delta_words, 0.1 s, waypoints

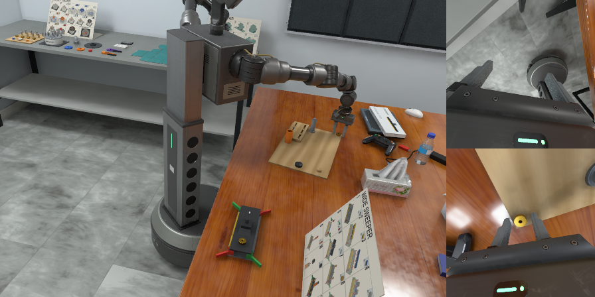R 700 950 1765, 0 100 0, -85 0 53, 42. L 32 783 2306, 0 100 0, 55 0 -83, 110. Base. Camera 975, 4 53 85, 100 -7 0

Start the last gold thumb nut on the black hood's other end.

R down 2 tipaway 0 L right 0 B500500501
